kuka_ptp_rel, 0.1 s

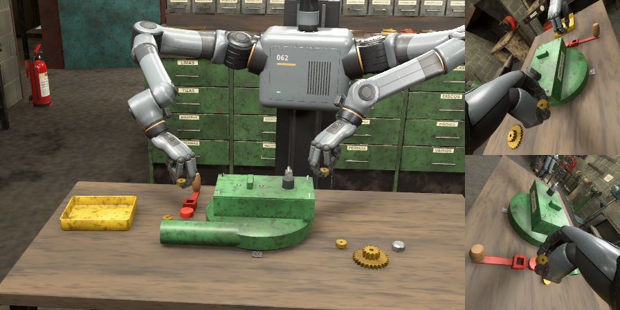R joints 72 90 -80 107 126 -48 -51, 541 -284 96, -1 0 -100, 37 93 0, 16, tips 16 31 123, 25 64 124, 6 64 125, -14 43 56. L joints 92 83 -100 136 67 -36 40, 492 96 140, 0 1 -100, -70 72 0, 17, tips 16 -32 123, 25 -65 124, 6 -65 124, -13 -42 57. Torso joints 581. Base. Camera 1935 142 763, -91 -18 -38, -20 98 0

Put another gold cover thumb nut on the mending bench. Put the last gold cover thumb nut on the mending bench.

R: PTP_REL {A1 -0.49, A2 1.70, A3 -1.96, A4 2.22, A5 -5.09, A6 4.82, A7 8.68}
R: GRIP(1.9)
L: PTP_REL {A1 -0.19, A2 0.33, A3 -0.21, A4 -0.46, A5 10.35, A6 0.88, A7 -15.86}
L: GRIP(2.1)
